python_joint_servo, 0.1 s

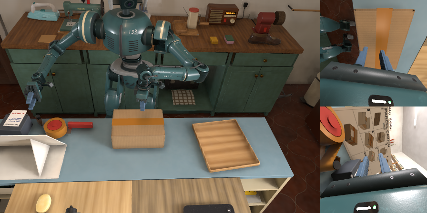R joints -14 51 4 104 149 -9 -10, 521 -380 152, 96 30 -1, 1 2 100, 30. L joints 78 46 -70 110 85 -103 -27, 434 191 187, 1 0 -100, 100 2 1, 35. Torso joints 455. Base. Camera 1315 377 1056, -72 -8 -69, -17 98 6
right.servo_j([-0.237, 0.892, 0.064, 1.813, 2.598, -0.154, -0.166])
right.gripper.move(0.030)
left.servo_j([1.362, 0.802, -1.227, 1.911, 1.489, -1.797, -0.476])
left.gripper.move(0.035)
torso.move(0.455)
base.move(0.000, 0.000, 0.000)

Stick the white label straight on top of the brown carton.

right.servo_j([-0.234, 0.893, 0.060, 1.816, 2.597, -0.148, -0.166])
left.servo_j([1.361, 0.807, -1.227, 1.912, 1.489, -1.794, -0.480])
base.move(-0.005, -0.025, -0.065)
